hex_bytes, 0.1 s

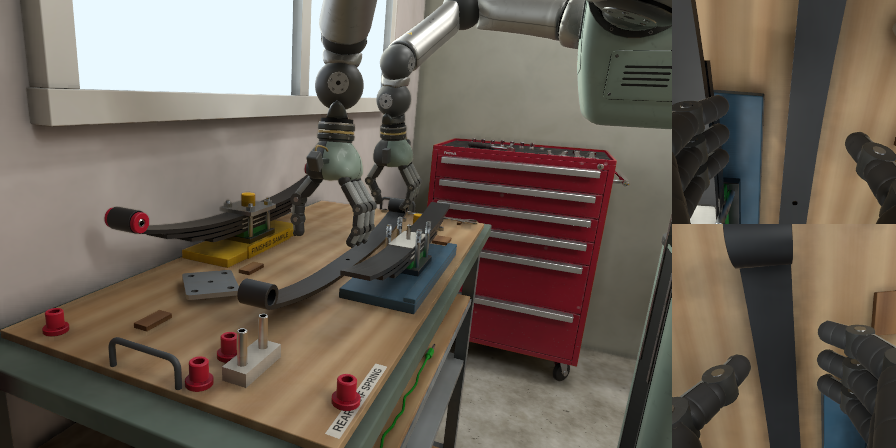R 146 241 1151, 7 99 10, 91 -3 -41, 50, tips 0 -35 145, 23 33 147, 0 33 147, -23 33 146. L 0 221 781, -2 99 -10, -91 2 41, 89, tips 0 57 146, 23 -48 147, 0 -49 147, -23 -51 147. Base. Camera 343, 1 26 97, 100 -5 0

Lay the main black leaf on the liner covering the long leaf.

7657DB83E7F88217FF9A380080080080080080080080080080080080088F86688580881E8016D68007E07FA80082780080082980080082C7FF800800800
